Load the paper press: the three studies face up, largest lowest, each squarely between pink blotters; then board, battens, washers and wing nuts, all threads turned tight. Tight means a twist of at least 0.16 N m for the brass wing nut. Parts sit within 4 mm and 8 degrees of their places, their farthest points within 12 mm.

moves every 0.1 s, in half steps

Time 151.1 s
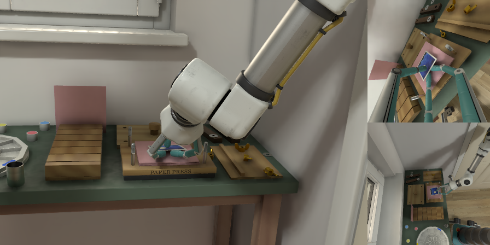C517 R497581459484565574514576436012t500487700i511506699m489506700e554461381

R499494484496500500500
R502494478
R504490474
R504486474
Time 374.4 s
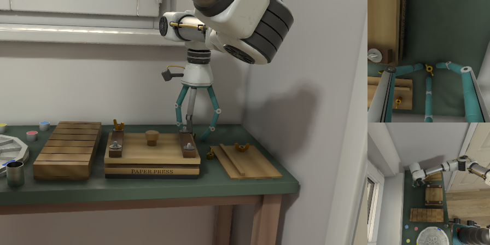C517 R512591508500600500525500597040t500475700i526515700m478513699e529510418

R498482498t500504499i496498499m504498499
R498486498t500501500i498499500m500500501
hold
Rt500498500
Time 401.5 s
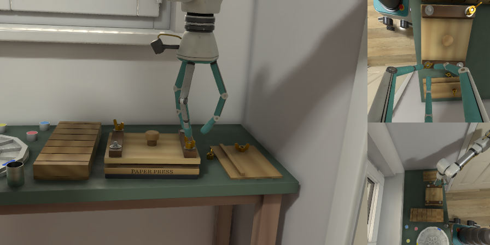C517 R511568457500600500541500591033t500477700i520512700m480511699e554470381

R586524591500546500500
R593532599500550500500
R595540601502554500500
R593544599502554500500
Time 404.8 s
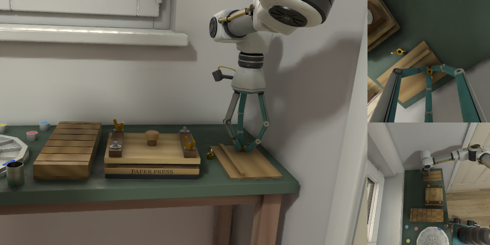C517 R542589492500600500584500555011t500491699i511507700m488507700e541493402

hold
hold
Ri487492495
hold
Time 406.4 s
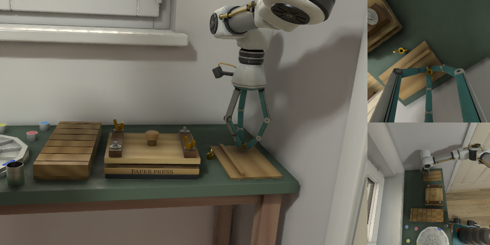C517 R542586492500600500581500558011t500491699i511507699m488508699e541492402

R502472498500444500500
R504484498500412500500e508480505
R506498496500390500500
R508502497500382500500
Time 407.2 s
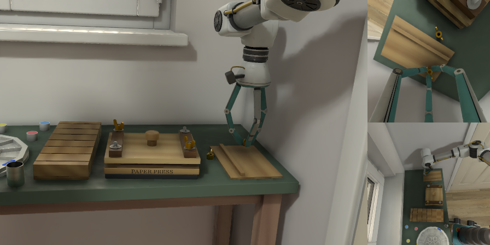C517 R545586492500600500472500596011t500491699i510507699m488508699e543488402

R506512498500416500500
R504518498500450500500
R498516498
R498510498
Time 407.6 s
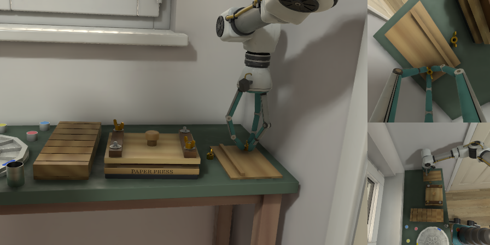C517 R546589492500600500445500583011t500492699i510507699m488508699e543488403

hold
R498500498500500498500
hold
hold
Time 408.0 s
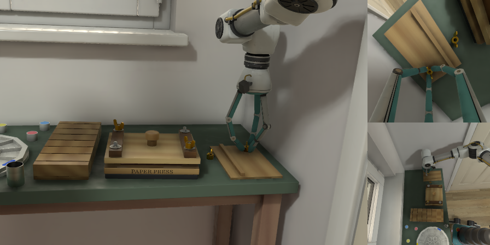C517 R546589492500600500445500583011t500491699i510507699m488508699e543489403

hold
Rt500504499i493496498m508496497
Rt500499500i500500501m500500501
Ri501501500m499501500
Rt500499500i501501500m499501500
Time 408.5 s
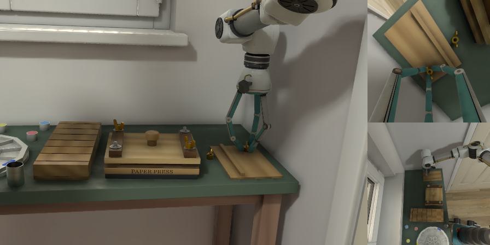C517 R546589492500600500445500583014t500490699i512508700m487508700e543489403

Rt500498499i502501499m498501499
Rt500497500m498501500
Rt500490500i508504500m493504500
Rt500487501i509504500m492505500
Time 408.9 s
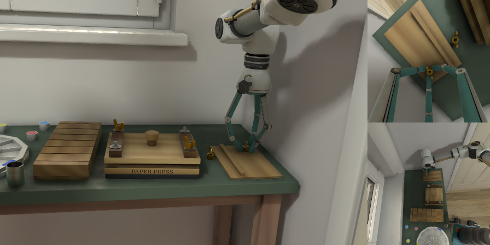C517 R546590492500600500445500583021t500486699i514509699m484509699e543489403

Ri507503500m491505500
Rm496502500
Rm500499500
hold
Rm502499500
hold
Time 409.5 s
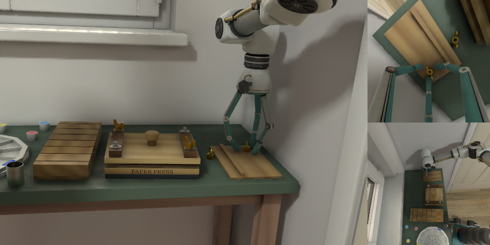C517 R546590492500600500445500583037t500475700i521512699m478513699e543489403

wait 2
R498494498
R498488498
R498484498
R498480498
R498482498
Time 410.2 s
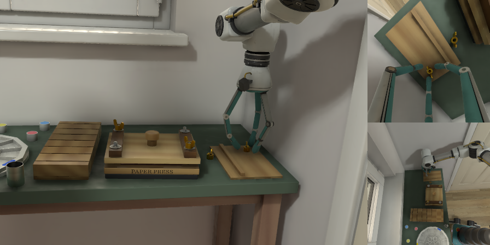C517 R546588492500600500445500583037t500475700i521512699m478513699e543488403

hold
hold
hold
hold
R496498500500504500500
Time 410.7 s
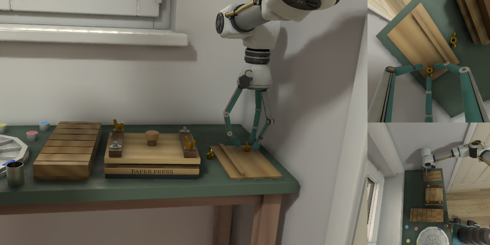C517 R546587492500600500445500583037t500475700i521512699m478513699e543487403

R496498500500510500500
R496504502500516500500
R498508502500518500500
R496510502500514500500
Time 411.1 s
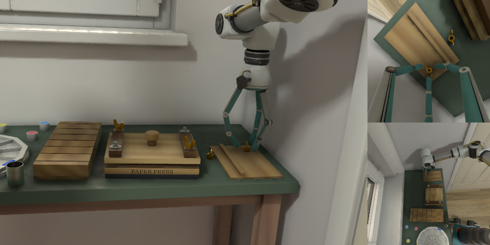C517 R546588492500600500451500587037t500475700i521512699m478513699e543488403

R498508500t500503500i498499500m502499500
Rt500506500i496498500m504497500
R498500498
Rt500506500i496498500m504497500
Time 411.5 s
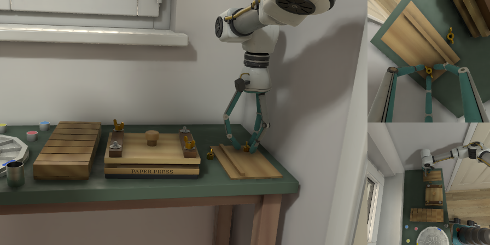C517 R546589492500600500454500589028t500481700i518511699m482510699e542489404

Rt500505500i496497500m504498500
Rt500505500i496497500m504498500
Rt500505500i496498500m504498500
Rt500505500i496498500m504498500
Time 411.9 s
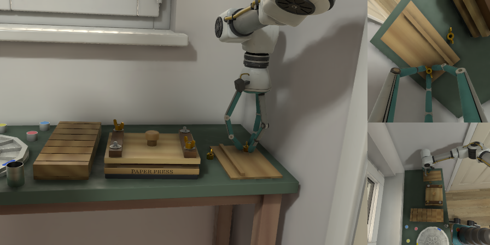C517 R546589492500600500454500589017t500487700i514508699m486508699e542489404

Rt500506500i496498500m504498500
Rt500501500i496497500m505498500
Rt500504498i496497498m505497498
Rt500507497i491494496m510494496
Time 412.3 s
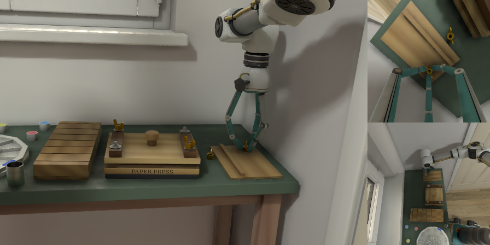C517 R546589492500600500454500589013t500489700i512507700m488507700e542489404

Rt500512495i486492494m514492494
Ri486493494
hold
Rm514491494
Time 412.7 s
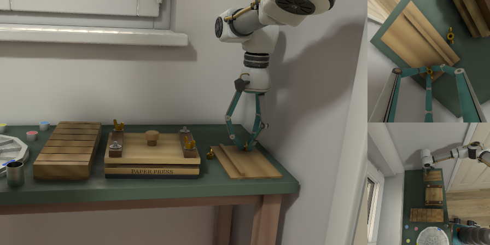C517 R546589492500600500454500589011t500491699i511507699m488507700e542489404

Rt500509497i487493495
hold
hold
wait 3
R498490498
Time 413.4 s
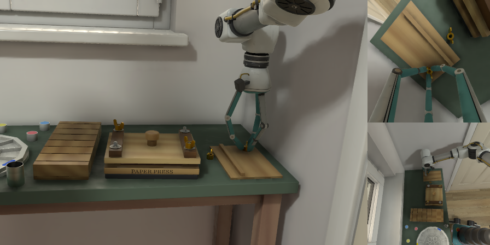C517 R546589492500600500454500589011t500491699i511507699m488507700e542489404

R498484498
R496470498
R490456495500498500500
R475434488500492500500e519468485
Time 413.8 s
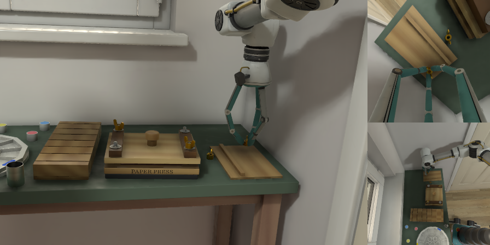C517 R545584492500600500454500589011t500491699i511507699m488507700e543487403

R457418479500486500500e526458478
R442408470500480500500
R429410463500474500500
R415428458500466500500
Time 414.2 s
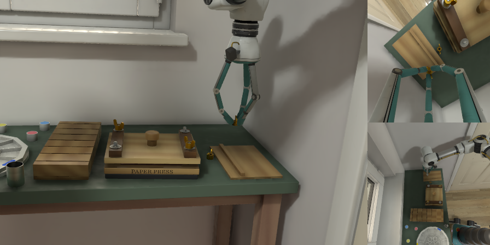C517 R537571488501600500445500583011t500491699i511506699m488507700e548480398

R403452453500460500500
R394474448498454502500i486496495m515492493
R390488448498452502500i489495496m516491493
R388494448498450502500
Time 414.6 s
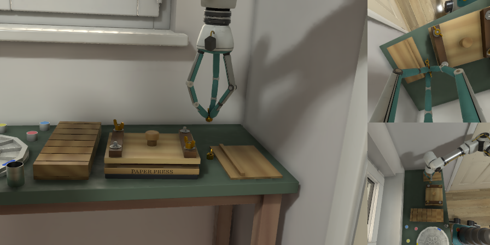C517 R517565479500600500423500564004t500495697i509505699m490503698e550477394

R388498446500450500500t500508498m513495496
R388498446500450500500t500506498
R388498444500450500500i488494495
R388498446498448502500
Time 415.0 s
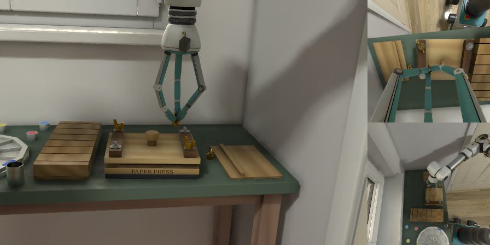C517 R499565470501600501407500538004t500496697i510505699m491503698e549479394

R388498448498448502500
R390502446498448500500
R392504448500452500500
R397510450500460500500e480532523
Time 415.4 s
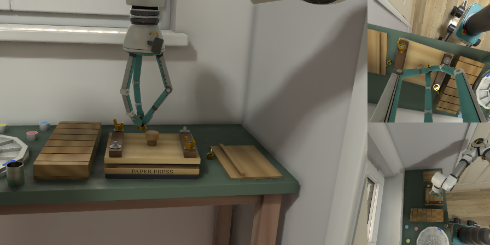C517 R480566461500600500400500509004t500496697i510505699m491503698e546485398

R407516455500468502500
R426516465500476502500
R450512474500484500500
R473506486500492500500
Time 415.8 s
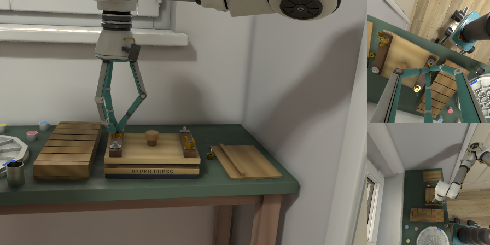C517 R468569455500600500400500495004t500496697i510505699m491503698e542491402

hold
hold
hold
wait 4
R498500498
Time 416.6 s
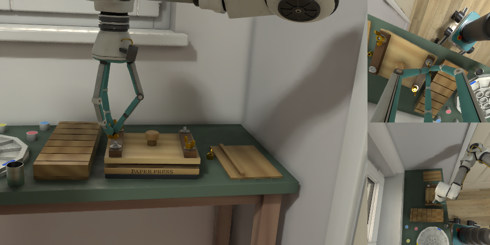C517 R468569455500600500400500494004t500496697i510505699m491503698e542492402

hold
hold
hold
R498492500
R500486502
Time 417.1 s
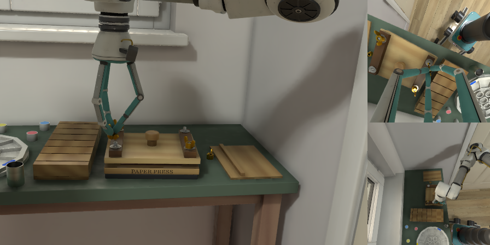C517 R468569455500600500400500494004t500496697i510505699m491503698e542492402

R503474508
R507466517500498498500
R517466535498490498500
R528474554498480496500
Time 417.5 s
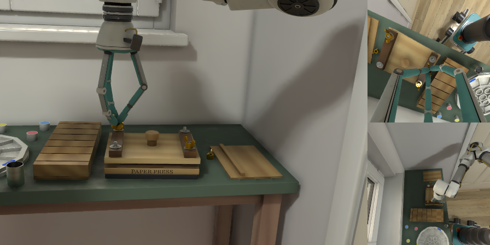C517 R470564459501600500400501491004t500496697i510505699m491503698e542490404

R535486571496472494500
R540494579496468494500
R542498581496468494500
R542498583496466494500
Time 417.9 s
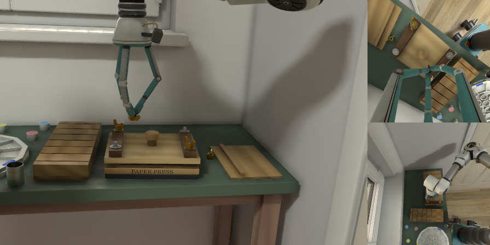C517 R476563471504600498403503475004t500496697i510505699m491503698e540488410

R542498581497466492500
R542498583497466492500
R542502581497468492500
R540510579497468492500
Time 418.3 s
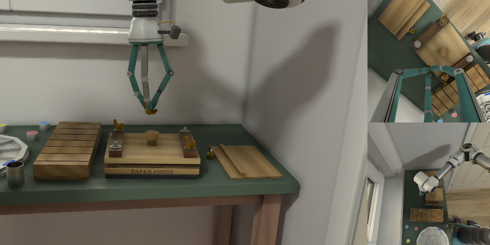C517 R485564487509600496411506454004t500496697i510505699m491503698e536488417

R539524575497472488500
R535538571495476486500
R528556560493482481500
R522568552493486479500
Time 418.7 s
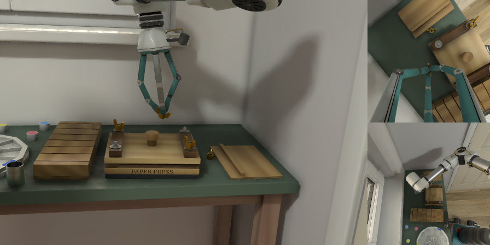C517 R492571499518598493419511442004t500496697i510505699m491503698e529490426

R517574543495490480500
R515570537495492482500
R510558525497496486500
R505546512
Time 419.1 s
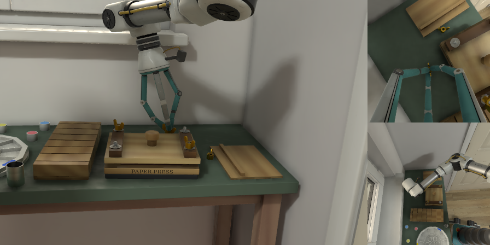C517 R495582505527596491423516438004t500496697i510505699m491503698e519495432

R502532504
R500522500
R498512498
R498506498
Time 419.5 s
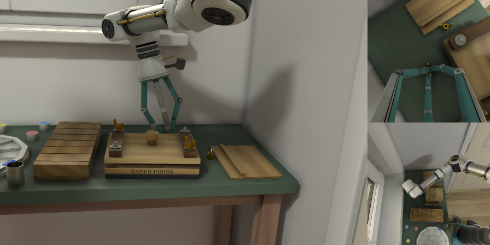C517 R496588506528595491423517438004t500496697i510505699m491503698e517496433

hold
hold
R498498498
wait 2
Rt500503499i490495496m509497497
Rt500493500i499501498m499503499
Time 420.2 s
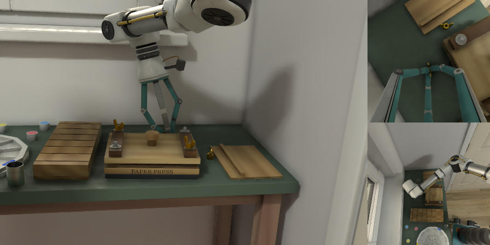C517 R496588506528595491423517438004t500496697i510505699m491503698e517497433

Rt500481502i510507500m489509501
Rt500478503i514509501m485511502
Rt500485502i514508502m486509502
Ri506504501m493504501
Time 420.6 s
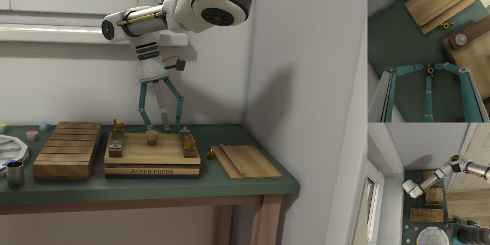C517 R496588506528595491423517438038t500474700i522513699m478513699e517497433

Rm498501500
hold
hold
hold
R498496498
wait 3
R498492498502496506500
R500488496503490514500
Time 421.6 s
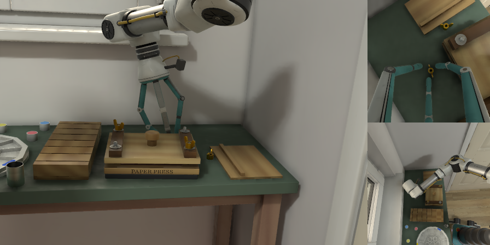C517 R495588506528596491423517438042t500473700i524514700m476514700e517497433

R504486494504476524500
R505486492504460530500
R505490492502442532500
R502492494500432528500
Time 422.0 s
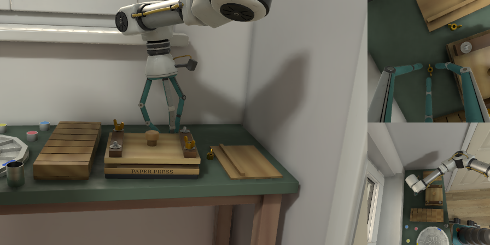C517 R495586505513599497436506424042t500473700i524514700m476514700e525494427

R502496496500432524500
R502498496501440518500
R500498498501458512500e517484491
R498498498501476508500
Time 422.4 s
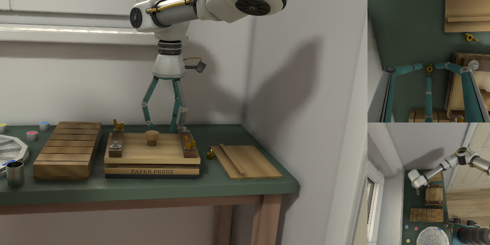C517 R495586505502600500467500406042t500473700i524514700m476514700e530491423

hold
hold
hold
hold
R498498496500494498500
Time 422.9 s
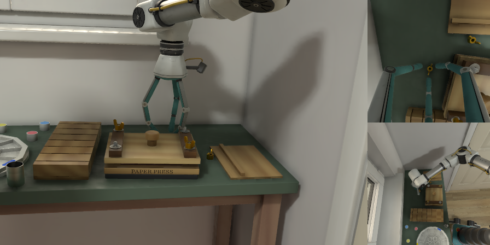C517 R495586505500600500471500404042t500473700i524514700m476514700e531490423

R498498494500484498500
R499500492500472500500
R499504492500464500500
R496512494500470500500
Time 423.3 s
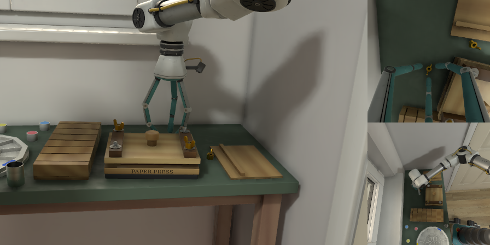C517 R495587504500600500484500401042t500473700i524514700m476514700e531490423

R496518496500480500500
R496518498
R498514498t500504500i497498500m502499500
Rt500506500i495497500m504497500
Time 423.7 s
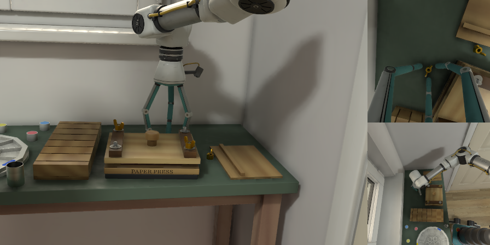C517 R495590504500600500493500400041t500474700i523514700m476514700e530491423

Rt500506500
Rt500506500i495497500m504498500
Rt500506500i495497500m504498500
Rt500506500i495497500m504498500
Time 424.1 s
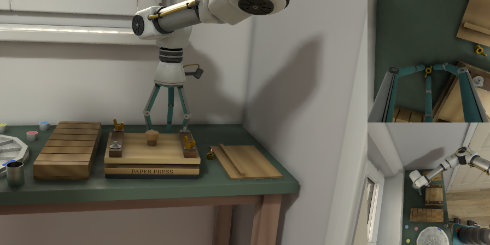C517 R495591504500600500493500400026t500482700i517510700m481511699e530491423

Rt500506500i495497500m504498500
Rt500506500i495497500m504498500
Rt500506500i495497500m504498500
Rt500501500i500499500m504497500
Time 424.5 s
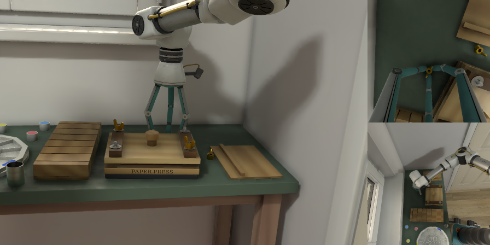C517 R495591504500600500493500400016t500488700i512508700m486509700e530491423

Rt500500499m505497500
R498498498m505496500
Rm505496499
Rm506496499
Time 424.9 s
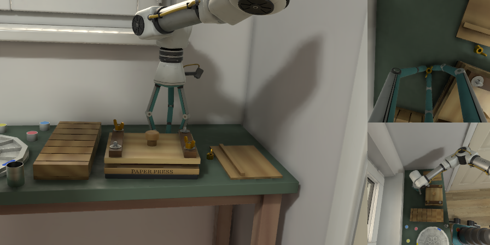C517 R495591504500600500493500400015t500487700i513508700m489507700e530491423

Rt500503499i496498499m503497499
Rt500507497i490494496m507496497
Rt500511496i485491494m511493495
Rt500512496i484490494m514492494
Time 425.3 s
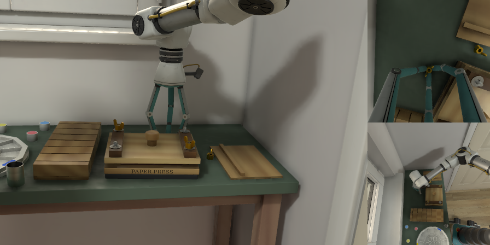C517 R495591504500600500493500400011t500488699i512507700m491505700e530491423

Ri485490494m513493494
Rt500509497i487491495m511494495
Rt500507498i490493496m509496497
hold
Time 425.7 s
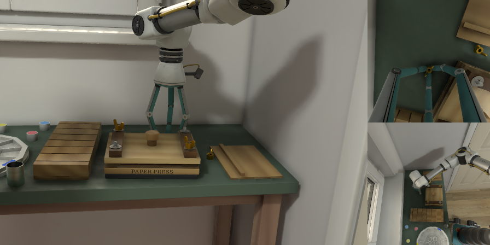C517 R495591504500600500493500400011t500488699i512507700m491505699e530491423

Ri490492496
hold
hold
hold
